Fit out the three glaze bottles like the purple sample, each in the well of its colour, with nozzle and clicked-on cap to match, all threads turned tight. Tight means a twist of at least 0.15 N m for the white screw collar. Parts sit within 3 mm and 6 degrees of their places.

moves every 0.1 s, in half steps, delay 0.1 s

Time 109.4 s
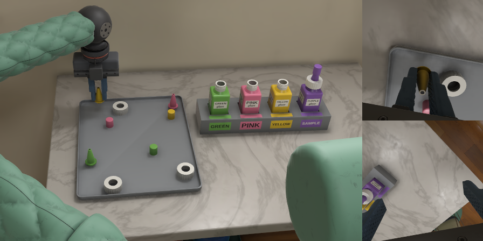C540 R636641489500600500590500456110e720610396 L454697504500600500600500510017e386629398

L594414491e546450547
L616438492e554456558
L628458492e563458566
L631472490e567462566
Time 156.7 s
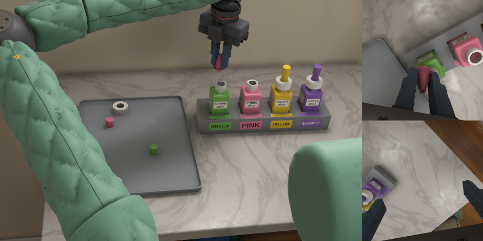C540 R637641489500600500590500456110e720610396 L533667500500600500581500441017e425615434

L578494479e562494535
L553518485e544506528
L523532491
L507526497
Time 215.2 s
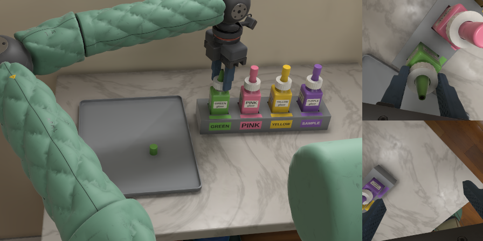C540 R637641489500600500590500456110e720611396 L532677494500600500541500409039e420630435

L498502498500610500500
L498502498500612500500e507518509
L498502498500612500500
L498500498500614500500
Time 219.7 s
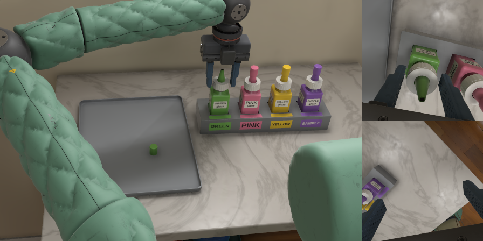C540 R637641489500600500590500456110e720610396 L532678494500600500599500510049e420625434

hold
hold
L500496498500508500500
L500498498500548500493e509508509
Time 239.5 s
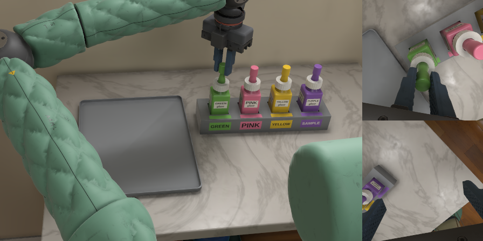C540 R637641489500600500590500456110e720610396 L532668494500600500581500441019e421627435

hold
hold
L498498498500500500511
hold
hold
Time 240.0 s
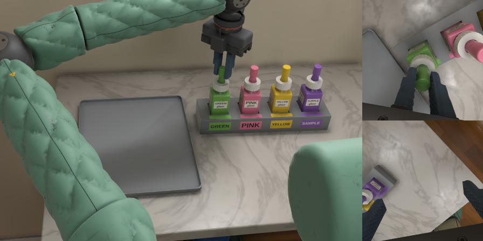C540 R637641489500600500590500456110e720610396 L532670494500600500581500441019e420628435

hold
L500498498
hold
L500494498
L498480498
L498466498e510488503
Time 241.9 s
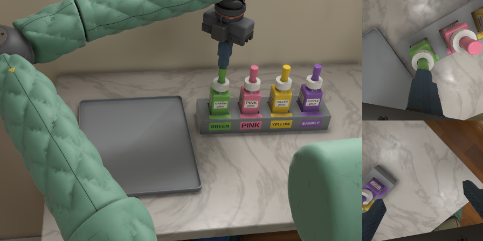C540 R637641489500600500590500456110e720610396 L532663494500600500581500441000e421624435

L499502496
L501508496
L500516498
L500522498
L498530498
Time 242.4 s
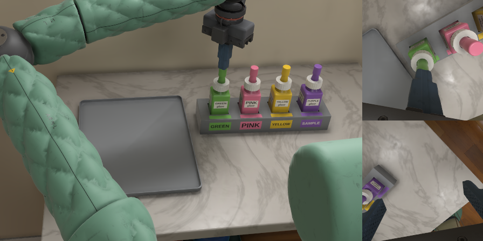C540 R637640488500600500590500456110e720610396 L532664493500600500581500441000e421625435

L498536500
L498536500
L498532500
L498518500
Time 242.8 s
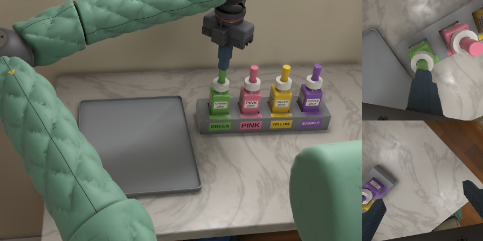C540 R637640488500600500590500456110e720611397 L532665493500600501581500441000e421626435

L498504500
L498494498
L499488496
L499486494
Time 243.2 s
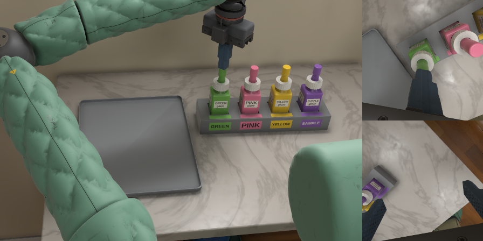C540 R637641489500600500590500456110e720611397 L532664494500600499581500441000e421626435

L499488494
hold
hold
L500498500500500500534
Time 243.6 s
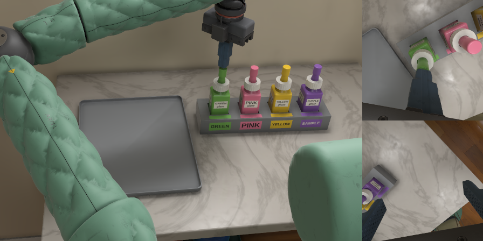C540 R637640488500600500590500456110e720610396 L532663493500600500581500441000e421625435

hold
hold
hold
hold
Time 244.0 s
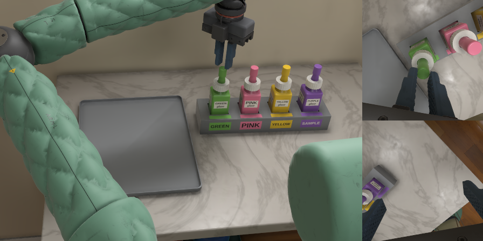C540 R637641489500600500590500456110e720610396 L532663494500600500581500441027e421625435

hold
L498498498
hold
L498500498e505500505
L500510498
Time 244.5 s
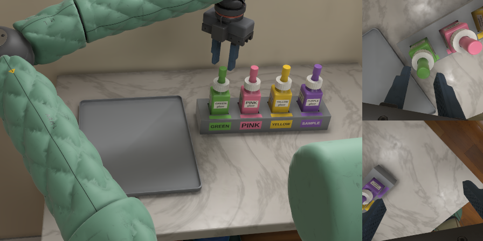C540 R637641489500600500590500456110e720610396 L532663494500600500581500441034e421625435

L500520498
L500526498
L498524498
hold
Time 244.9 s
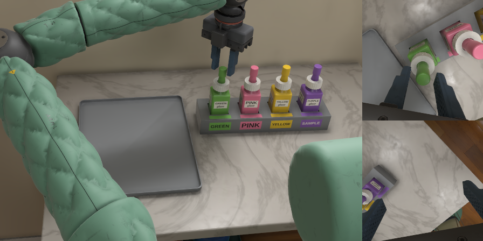C540 R637641489500600500590500456110e720610396 L532668494500600500581500441034e421626435

hold
L501496496
hold
L500498498
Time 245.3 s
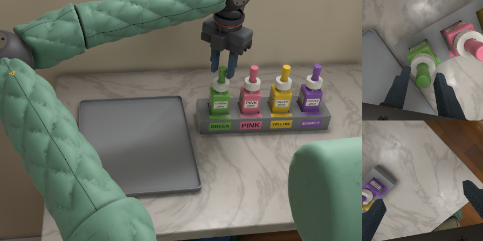C540 R637641488500600500590500456110e720610396 L532669493500600500581500441034e420627435

hold
L500498498500500500466
hold
hold
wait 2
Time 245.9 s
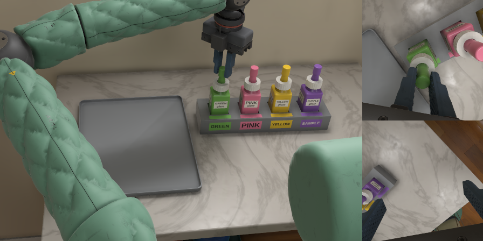C540 R637641489500600500590500456110e720610396 L532669493500600500581500441019e421627435

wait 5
L498494498
L498486498
L498484498
hold
L499492496
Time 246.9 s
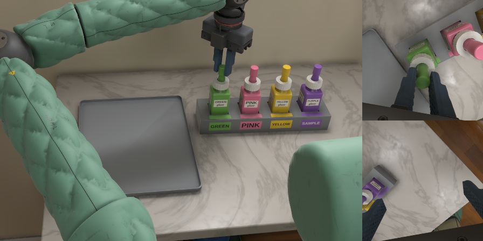C540 R637641489500600500590500456110e720610396 L532668494500600500581500441019e421627435

hold
hold
hold
L500504498
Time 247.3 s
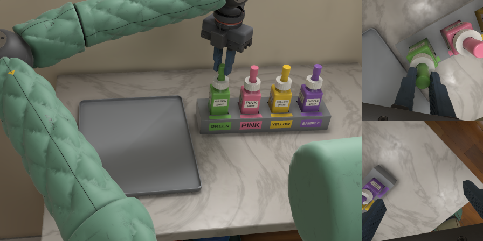C540 R637641489500600500590500456110e720610396 L532667493500600500581500441019e420626435

L500510498
hold
hold
L500496498
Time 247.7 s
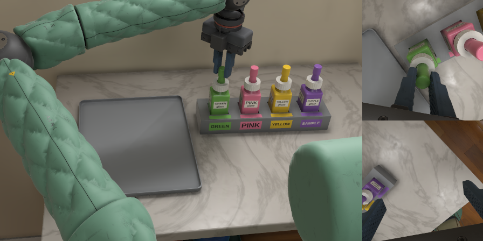C540 R637641489500600500590500456110e720610396 L532669493500600500581500441019e420627435

hold
L500498498502500500540
L498498498502500500540
L498498498500500500540
L498498498500500500536
hold
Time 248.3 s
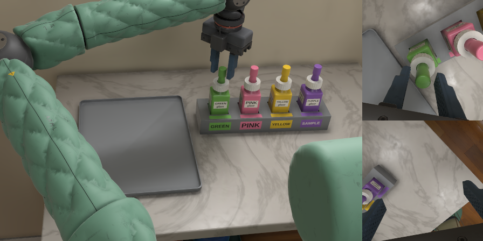C540 R637641488500600500590500456110e720610396 L532669493500600500581500441046e420627435

hold
L500494498
L500484498
L498468498e510488503
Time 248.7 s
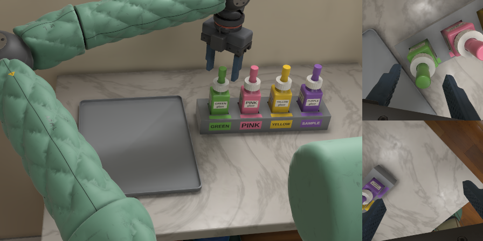C540 R637641489500600500590500456110e720610396 L532669493499600500581501441060e420627435

L491442495e508478499
L481420489e501474492
L462408481e488474482
L445410474e474478472
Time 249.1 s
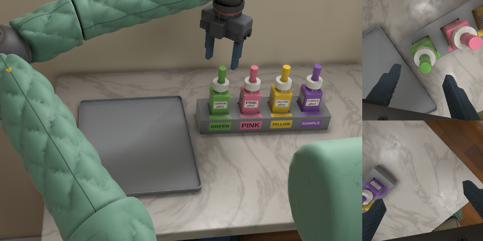C540 R637641489500600500590500456110e720610396 L530658493499600500580501441060e420622433

L437420473e470484470
L443436474e472490472
L454458479
L468480483
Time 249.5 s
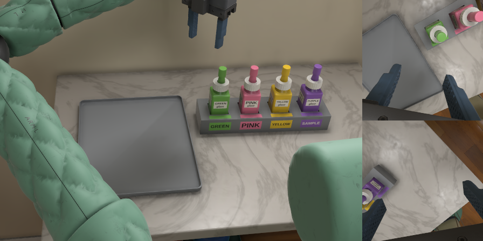C540 R637640488500600500590500456110e720610396 L518642487500600501581501441060e412618425

L481500489
L493510493
L499508496
hold
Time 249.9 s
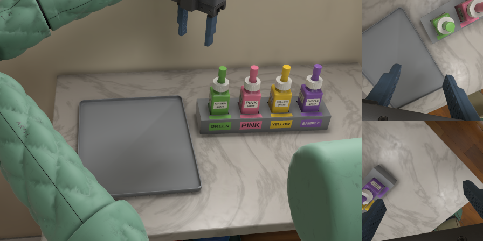C540 R637641489500600500590500456110e720610396 L513641485500600500581500441060e409619422

L500498498
hold
hold
hold
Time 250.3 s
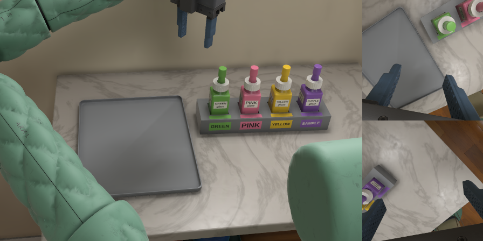C540 R637641489500600500590500456110e720610396 L513642485499600500581501441060e409619422

hold
hold
hold
hold
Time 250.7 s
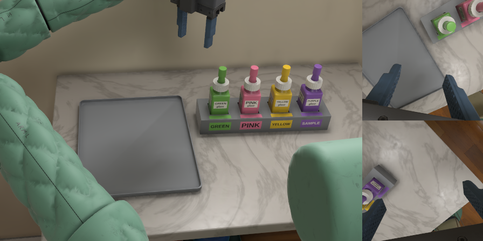C540 R637641489500600500590500456110e720610396 L513642485499600500581501441060e409619422

done
